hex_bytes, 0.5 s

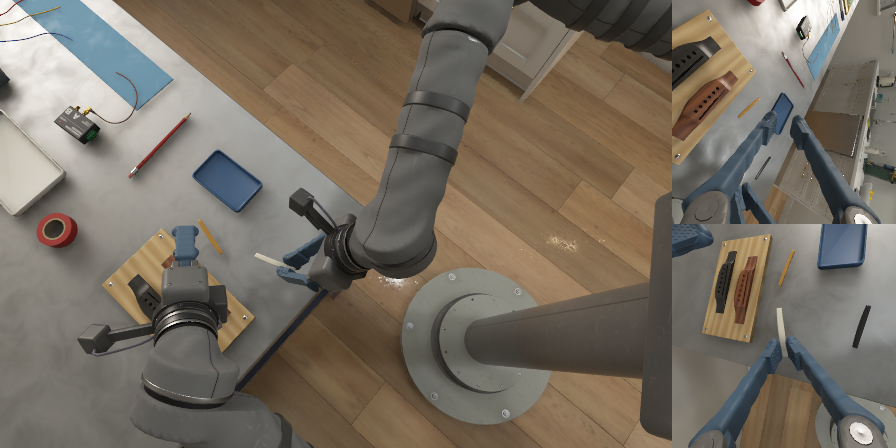R -74 664 130, -58 82 1, 36 25 90, 7. L -213 569 144, -30 63 72, 15 -71 69, 20. Camera 735, 0 96 29, 100 0 0

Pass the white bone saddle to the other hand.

C3776E884BA677299DFF884A7FD8747ED7FB7F6D74
